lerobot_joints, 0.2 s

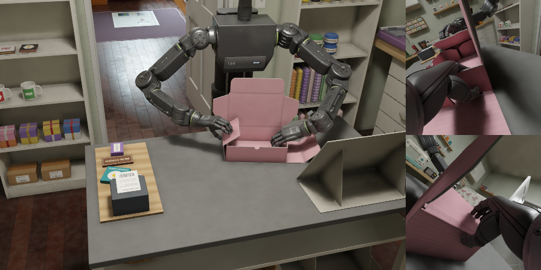R joints 13 54 -29 106 130 -32 -79, 488 -152 90, 35 62 -70, 34 61 71, 50, tips 12 8 104, 18 71 105, 4 70 105, -10 71 102, -23 73 92. L joints 64 38 -85 75 129 -66 -65, 468 96 20, -37 -21 -91, -3 98 -21, 13, tips 15 -37 101, 22 -46 100, 3 -79 105, -11 -79 102, -23 -83 88. Torso joints 751. Base. Camera 1923 -443 975, -85 12 -52, 13 99 1
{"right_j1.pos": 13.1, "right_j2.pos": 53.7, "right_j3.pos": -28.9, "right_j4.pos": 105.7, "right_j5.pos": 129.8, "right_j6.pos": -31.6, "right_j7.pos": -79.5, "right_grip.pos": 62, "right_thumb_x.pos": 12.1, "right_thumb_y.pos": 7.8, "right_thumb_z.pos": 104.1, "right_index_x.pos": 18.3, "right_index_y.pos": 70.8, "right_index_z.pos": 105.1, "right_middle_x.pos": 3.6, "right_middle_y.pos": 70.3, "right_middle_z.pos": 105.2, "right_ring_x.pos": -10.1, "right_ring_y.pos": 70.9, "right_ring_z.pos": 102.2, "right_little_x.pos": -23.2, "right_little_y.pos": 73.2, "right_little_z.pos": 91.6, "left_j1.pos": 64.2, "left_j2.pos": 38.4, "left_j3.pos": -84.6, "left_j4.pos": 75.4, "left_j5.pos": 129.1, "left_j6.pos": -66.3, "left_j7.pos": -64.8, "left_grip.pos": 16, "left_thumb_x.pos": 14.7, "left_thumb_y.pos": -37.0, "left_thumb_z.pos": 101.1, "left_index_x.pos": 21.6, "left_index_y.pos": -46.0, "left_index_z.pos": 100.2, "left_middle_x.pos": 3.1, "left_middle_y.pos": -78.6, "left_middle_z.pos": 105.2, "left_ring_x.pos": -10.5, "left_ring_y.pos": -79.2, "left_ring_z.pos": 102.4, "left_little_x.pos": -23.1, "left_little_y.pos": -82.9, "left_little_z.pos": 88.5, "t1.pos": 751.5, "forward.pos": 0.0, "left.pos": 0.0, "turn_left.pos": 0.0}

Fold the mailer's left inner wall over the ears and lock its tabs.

{"right_j1.pos": 21.9, "right_j2.pos": 56.2, "right_j3.pos": -37.1, "right_j4.pos": 105.4, "right_j5.pos": 123.2, "right_j6.pos": -32.7, "right_j7.pos": -70.4, "right_grip.pos": 63, "right_thumb_x.pos": 12.2, "right_thumb_y.pos": 8.2, "right_thumb_z.pos": 103.8, "right_index_x.pos": 18.8, "right_index_y.pos": 71.5, "right_index_z.pos": 104.7, "right_middle_x.pos": 3.6, "right_middle_y.pos": 70.2, "right_middle_z.pos": 105.2, "right_ring_x.pos": -10.2, "right_ring_y.pos": 70.8, "right_ring_z.pos": 102.2, "right_little_x.pos": -23.2, "right_little_y.pos": 72.4, "right_little_z.pos": 91.4, "left_j1.pos": 64.0, "left_j2.pos": 38.2, "left_j3.pos": -84.7, "left_j4.pos": 75.1, "left_j5.pos": 129.1, "left_j6.pos": -66.4, "left_j7.pos": -65.1, "left_grip.pos": 0, "left_thumb_x.pos": 16.0, "left_thumb_y.pos": -48.9, "left_thumb_z.pos": 95.2, "left_index_x.pos": 16.4, "left_index_y.pos": -32.4, "left_index_z.pos": 92.5, "left_middle_x.pos": 3.1, "left_middle_y.pos": -78.2, "left_middle_z.pos": 105.1, "left_ring_x.pos": -10.5, "left_ring_y.pos": -79.5, "left_ring_z.pos": 101.6, "left_little_x.pos": -23.8, "left_little_y.pos": -83.1, "left_little_z.pos": 88.9, "t1.pos": 751.2, "forward.pos": 0.0, "left.pos": 0.0, "turn_left.pos": 0.0}
